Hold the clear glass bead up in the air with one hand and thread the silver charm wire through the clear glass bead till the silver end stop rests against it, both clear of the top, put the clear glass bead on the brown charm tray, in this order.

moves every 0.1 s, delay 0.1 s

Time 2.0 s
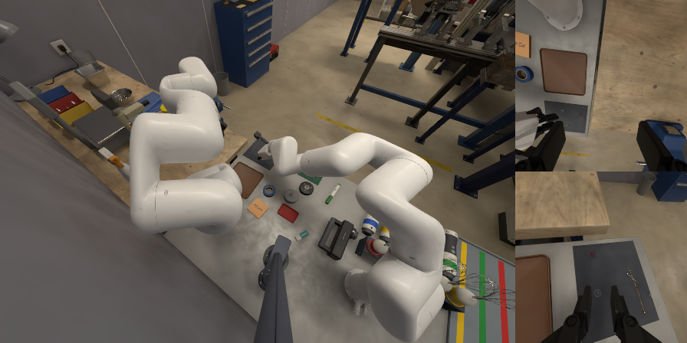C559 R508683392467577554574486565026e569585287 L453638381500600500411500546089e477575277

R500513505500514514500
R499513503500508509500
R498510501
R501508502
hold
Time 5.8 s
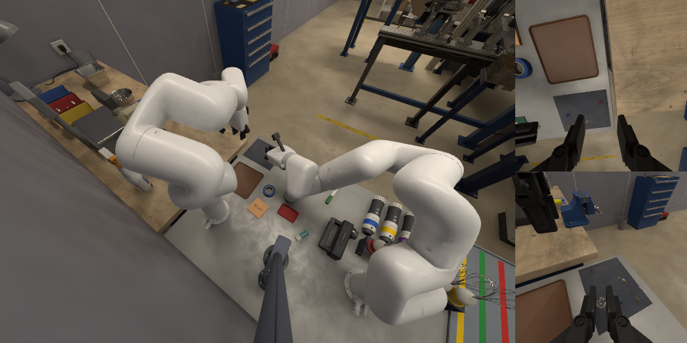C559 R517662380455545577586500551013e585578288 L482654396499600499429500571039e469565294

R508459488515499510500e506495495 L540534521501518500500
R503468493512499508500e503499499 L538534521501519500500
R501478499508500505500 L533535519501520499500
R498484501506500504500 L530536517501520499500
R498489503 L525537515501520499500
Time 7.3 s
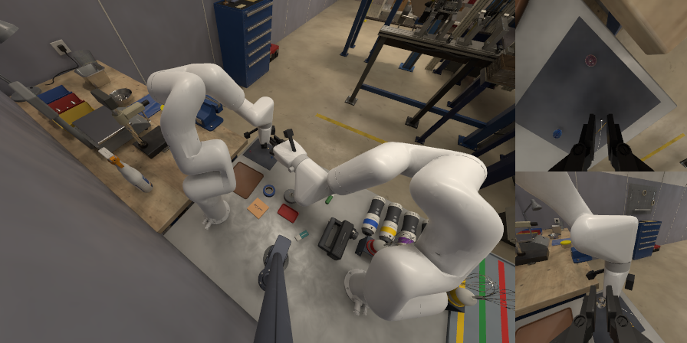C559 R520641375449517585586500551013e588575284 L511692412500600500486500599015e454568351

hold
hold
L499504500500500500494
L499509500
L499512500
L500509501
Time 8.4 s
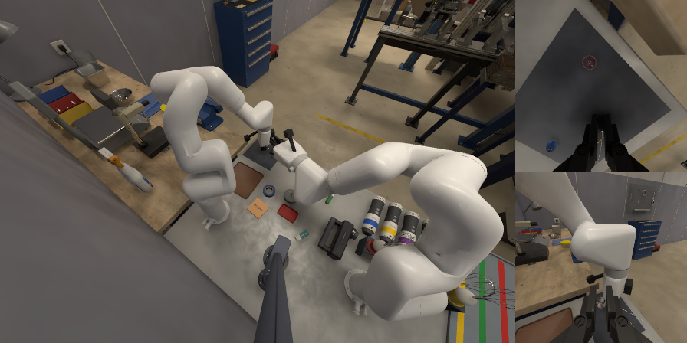C559 R520641375449517585586500551013e588575284 L510697412500600500486500599008e454570354

hold
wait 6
L500502499500500500495
hold
hold
L500502500500500500494
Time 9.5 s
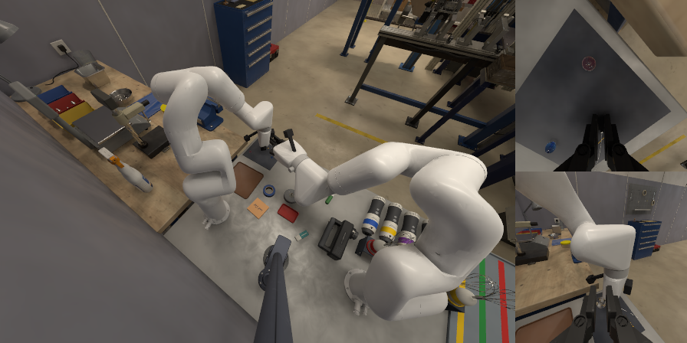C559 R520641375449517585586500551013e588575284 L510697412500600500486500599006e454570354

hold
hold
hold
hold
L500493500
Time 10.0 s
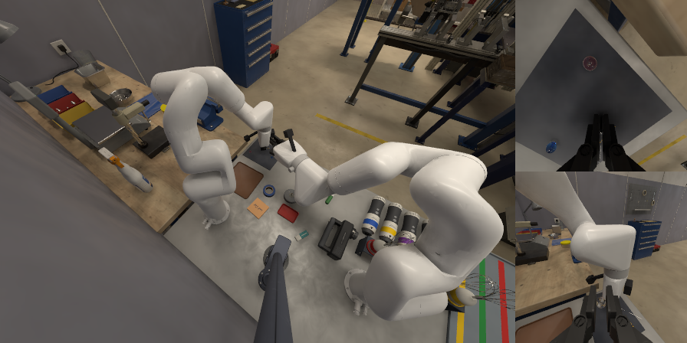C559 R520641375449517585586500551013e588575284 L510697412500600500486500599004e454570354

L499485499500501498500
L498478499500506493500e489490482
L495479497498512487500
L494480496497515484500
L494480494496516483500
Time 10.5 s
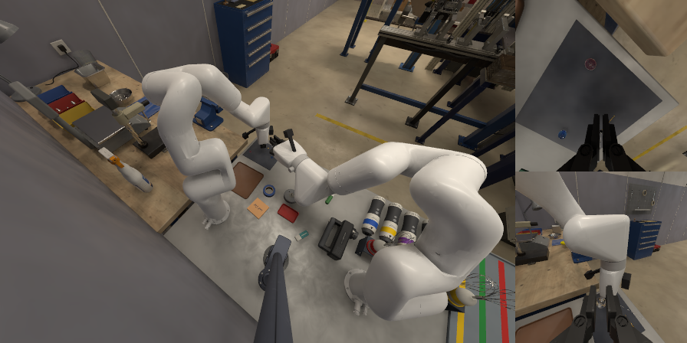C559 R520641375449517585586500551013e588575284 L510690411508600500493501600004e451567348

L494482492495515483500
L493483492494515483500e468503495
L494484490493515483500e462508502
L494483490492516484500e459512505
L494483490491516484500
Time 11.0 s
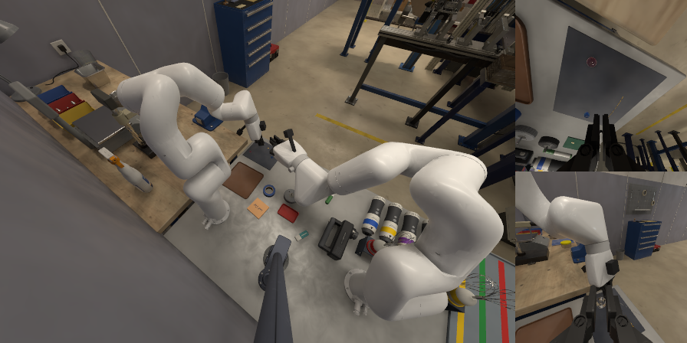C559 R520641375449517585586500551013e588575284 L506681407533593487520507598004e438566342

L494485490491516485500
L494487489490515485500
L496487489489516486500
L496488490488515487500
L496490490487516488500
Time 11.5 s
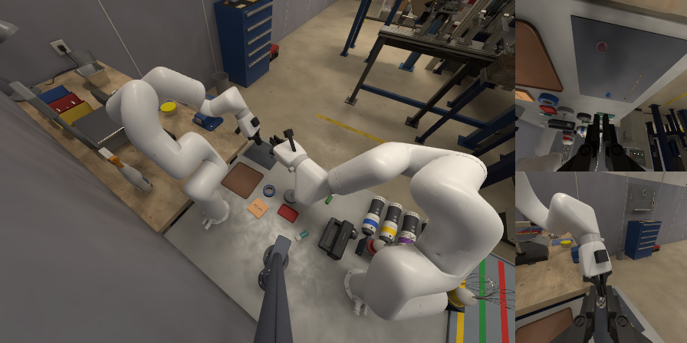C559 R520641375449517585586500551013e588575284 L504674402549579463547512587004e421574347

L497491489486516488500
L498492491486515489500
L500493493488513491500
L501495495490511494500e498524524
L501496496493509496500
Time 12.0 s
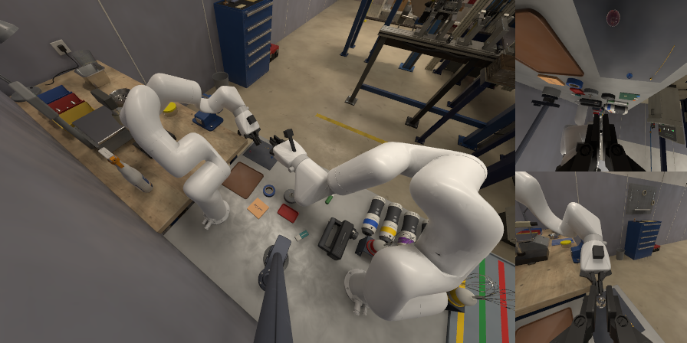C559 R520641375450517585586500551013e588575284 L502670398549559436570517570004e415587359

L501498497494506497500
L501497498
L501497498
hold
hold
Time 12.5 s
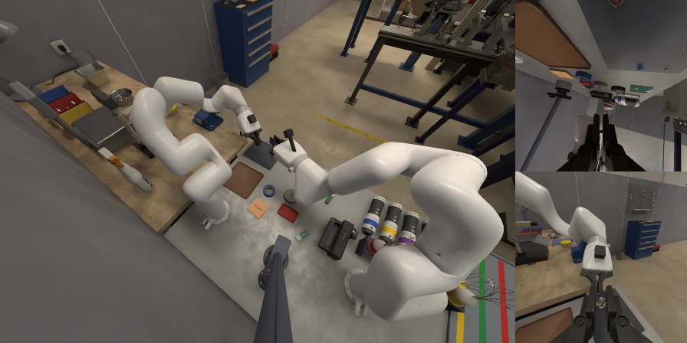C559 R520641375449517585586500551013e588575284 L503668396546551427576519562004e415592365

L500500499
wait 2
L500500500501501500500
L502501498504502500500
L504501496507503501500
L505498497511503501500
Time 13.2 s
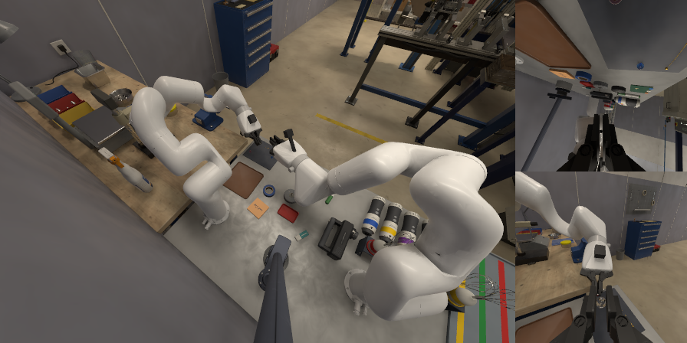C559 R520641375449517585586500551013e588575284 L503668396545552428577518561004e416591364

L505495500512503501500
L503494500508502500500
L503495497503502500500
hold
hold
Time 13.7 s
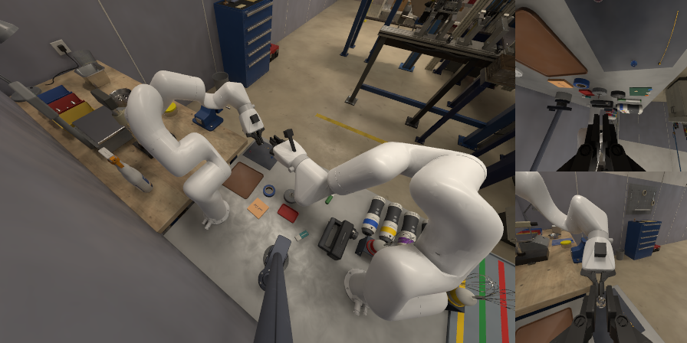C559 R520641375449517585586500551013e588575284 L505666395541562434580511560004e417586360

hold
L500499500
hold
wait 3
L500500499
L501499499
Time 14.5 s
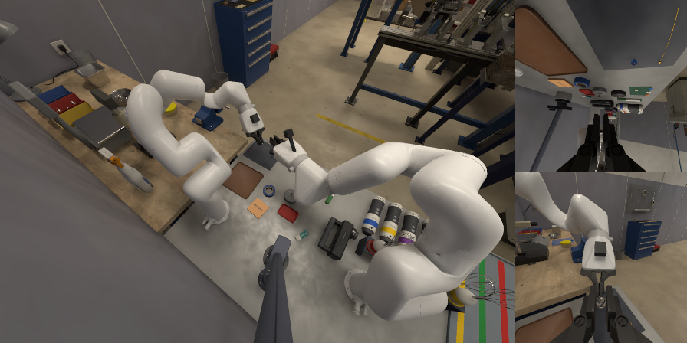C559 R520641375449517585586500551013e588575284 L505666394541562433580511559004e417585360

L501498498
L501497498
L502496497
L503494496
L504492494499500499500
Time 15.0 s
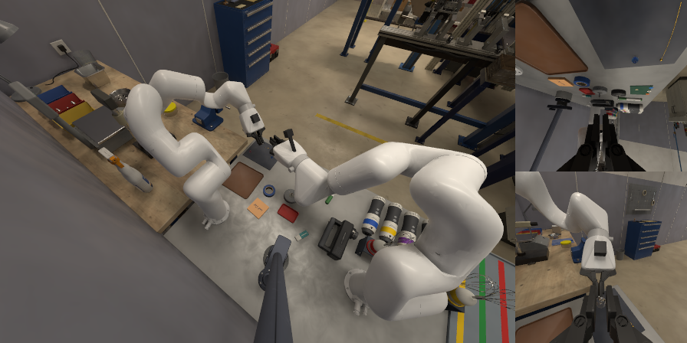C559 R520641375449517585586500551013e588575284 L506665393541562434580511559004e417585359

L505490492499501497500e496501498
L507488491498502496500e495502498
L509486489498502496500e496501498
L510484489498502496500e498499497
L509484488498502496500e497499496
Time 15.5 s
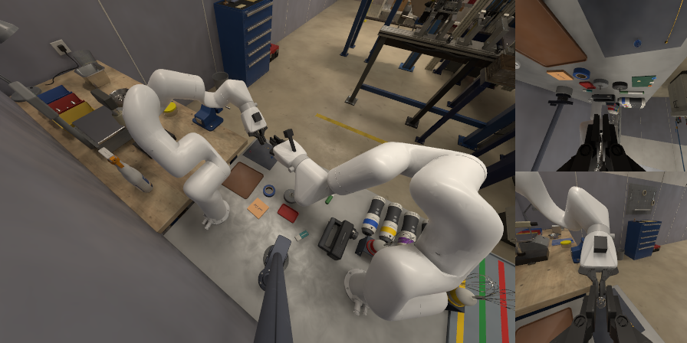C559 R520641375449517585586500551013e588575284 L509659390542559432581508558004e416584357

L509484488498502496500e497499496
L509484487498502496500e497500497
L509484488498502496500
L507486490499502496500
L506489492499501497500
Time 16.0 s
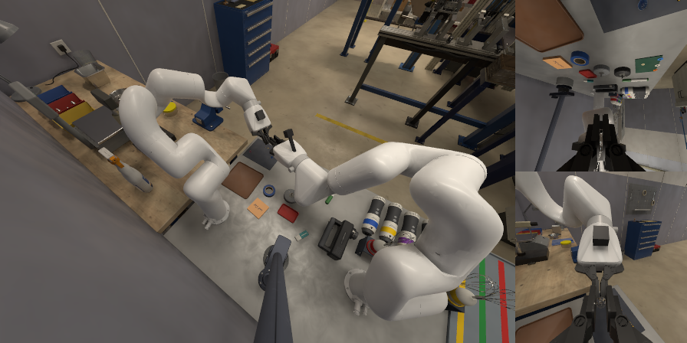C559 R520641375449517585586500551013e588575284 L514651383544554429584504555004e415584356

L504492494499501498500
L503495497
L502497498
L502497498
hold
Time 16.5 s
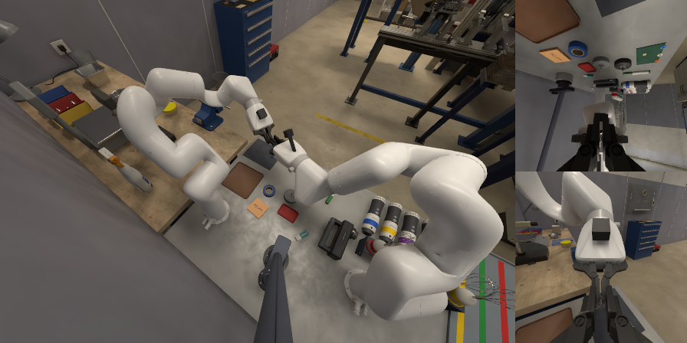C559 R520641375449517585586500551013e588575284 L516647381545552427584502554004e415583355

hold
R500501501 L500500499499501499500
hold
hold
L501500499500500500500
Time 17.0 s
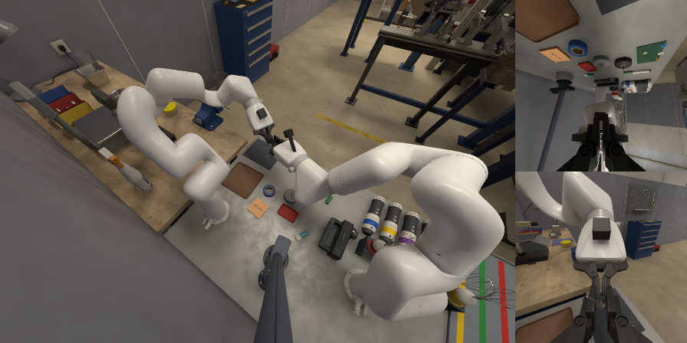C559 R520641374449517584586500551013e589575284 L516647381545551427585502553004e415584355

hold
L500500499
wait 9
R500500501500500500517
hold
hold
hold
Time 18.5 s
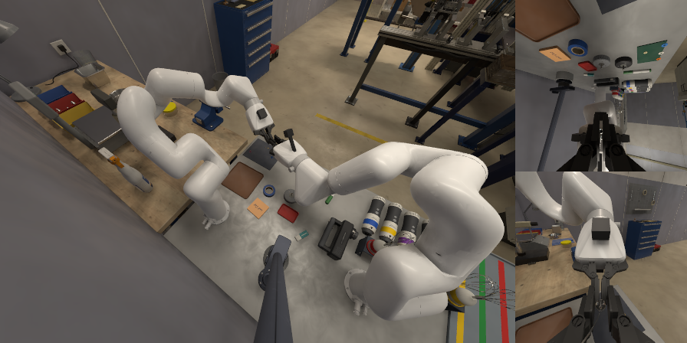C559 R520641375449517584586500551020e589575284 L516647380544551427585502553004e415584355

hold
hold
R501500498500500500540
R505498491500500500540
R511496482500500500540
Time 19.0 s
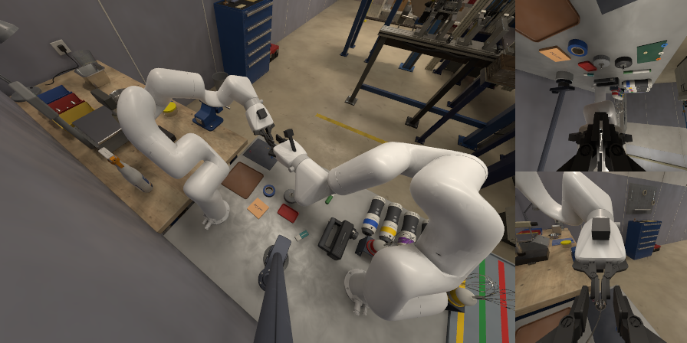C559 R520641374449517584586500551037e589575284 L516647380545551427585502553004e415584355

R517494473500500500540 L498504502
R520494468500500500540 L494510504501500500500
R518494471 L486518504502500501500
R512495478 L479523502504500503500
R509497485 L470528499508500505500e491494483
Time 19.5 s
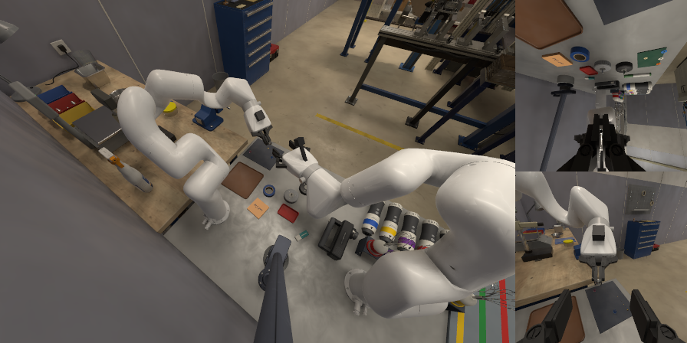C559 R528638361449517584586500551080e591569275 L512652382544553427585502553004e414584355

R505498491 L464530496511500506500
R502499496 L460531492512501507500
L460531490512501507500
L461531489511501507500
R500500500 L461532488511501507500
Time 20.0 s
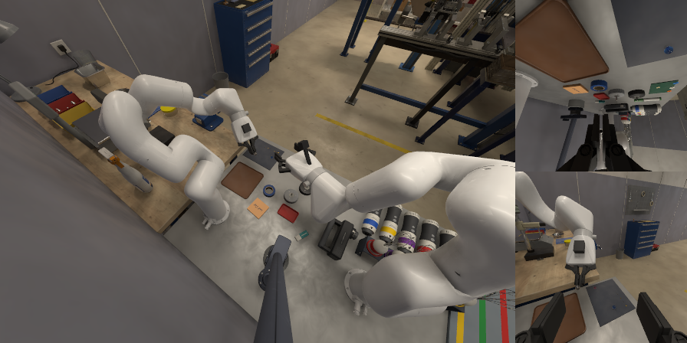C559 R530637358449517584586500551089e592567271 L494667379537569438585501553004e410579343

L463533488511501507500e495494469
L465535488512501507500
L473534490511500506500
L481531492511501506500
L487527495510501505500
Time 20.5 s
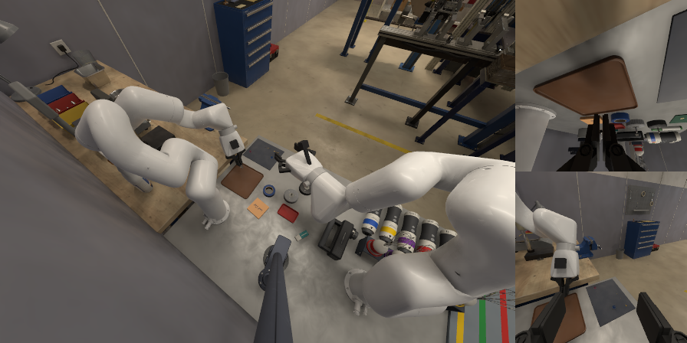C559 R530637358449517584586500552089e592567271 L478684373529583452586501552004e408576329

L493521497508500504500
L497513499505500503500
hold
hold
hold
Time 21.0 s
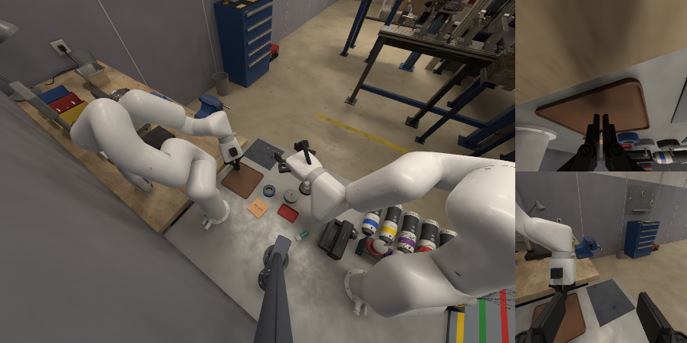C559 R530637358449517584586500551089e592567271 L475691372524588460586500551004e411573327

hold
hold
L500506501505500503500
L500512501510500506500
L500513499513500508500
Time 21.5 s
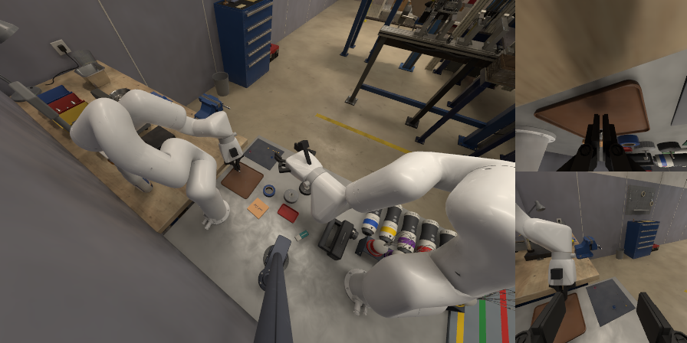C559 R530637358449517584586500551089e592567271 L475692372522590463586500551004e412573326

L500509500514500508500
L500505499514500507500
L500503500512500506500
L500501500507499504500
L500500500503500502500
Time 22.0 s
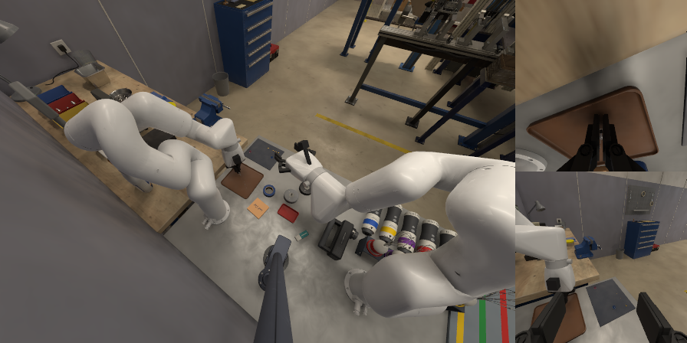C559 R530637358449517584586500552089e592567271 L475696372510598483586500551004e419568320

L500500500
hold
hold
hold
L500500500500500500512
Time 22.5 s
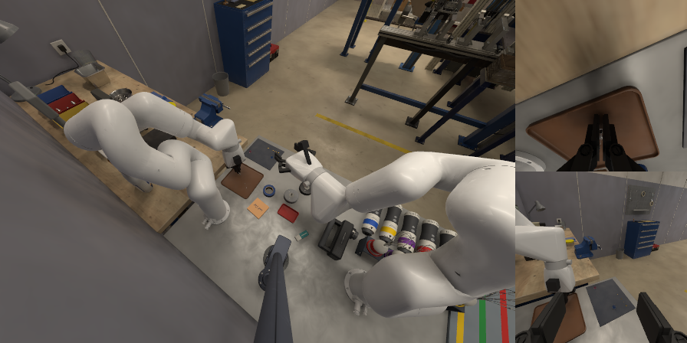C559 R530637358449517584586500551089e592567271 L475696372509598484586500551004e419568320

hold
hold
hold
hold
hold
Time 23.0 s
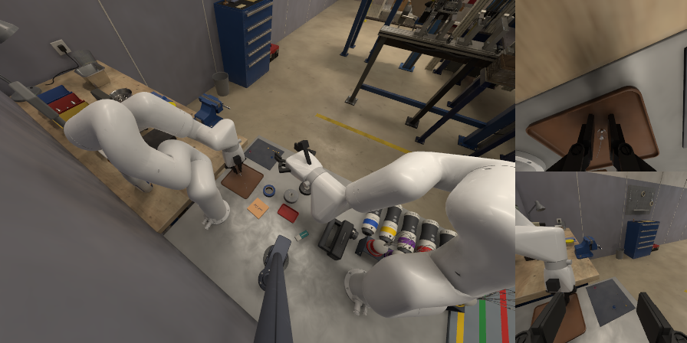C559 R530637358449517584586500551089e592567271 L475696372509598484586500551018e419568320

L499497501
L498491503
L499482512500500500540
L502472523500500500540
L506464535500500500540
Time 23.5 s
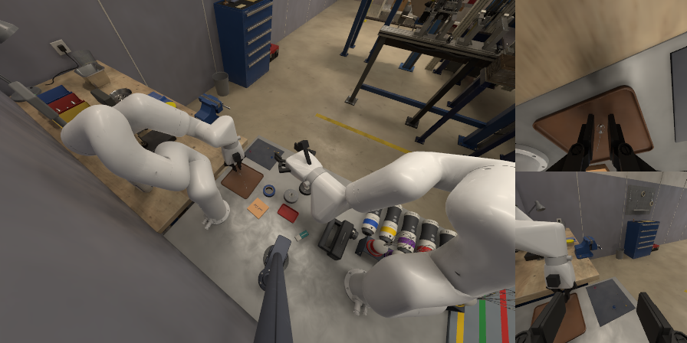C559 R530637358449517584586500551089e592567271 L474691375509598485586500551018e417569317

L512462541500500500540
L515464543499500500540
L515470538499500500540
L511476531500500500540
L508483521500500500540e514494510
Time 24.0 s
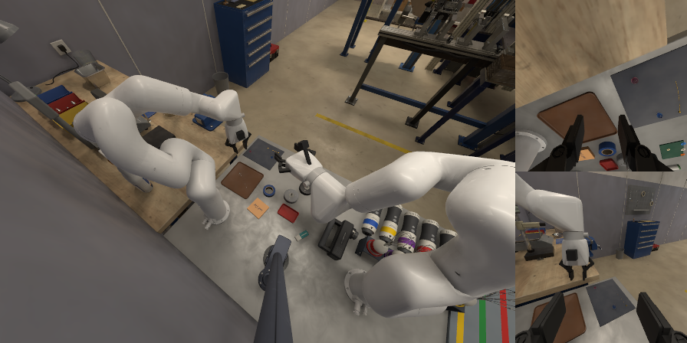C559 R530637358449517584586500551089e592567271 L480674394510598484586500551050e418569324

L505490512500500500535e510496506
hold
hold
hold
hold
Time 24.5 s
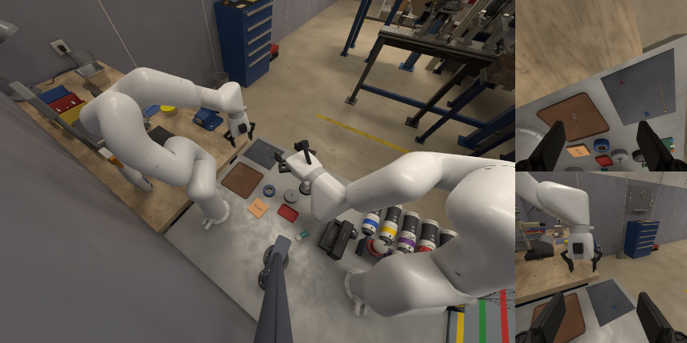C559 R530637358449517584586500551089e592567271 L482671398510598485586500551089e422567327

hold
hold
hold
hold
hold
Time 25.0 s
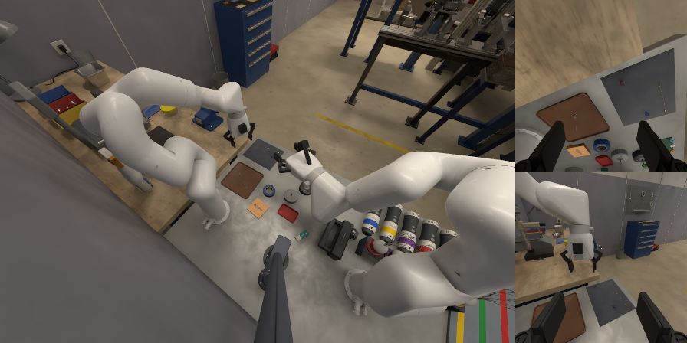C559 R530637358449517584586500551089e592567271 L482671398510598485586500551089e422567327

hold
hold
hold
hold
hold
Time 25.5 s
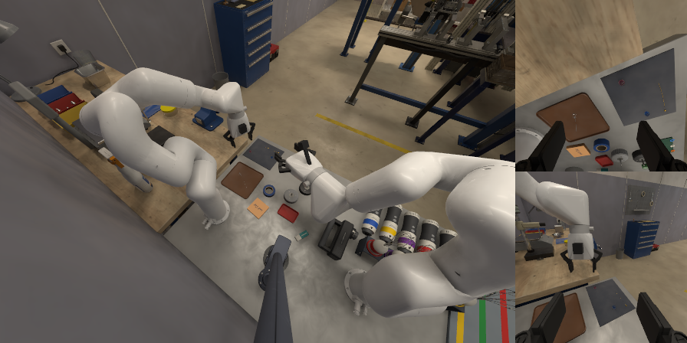C559 R530637358449517584586500551089e592567271 L482671398510598485586500551089e422567327

done
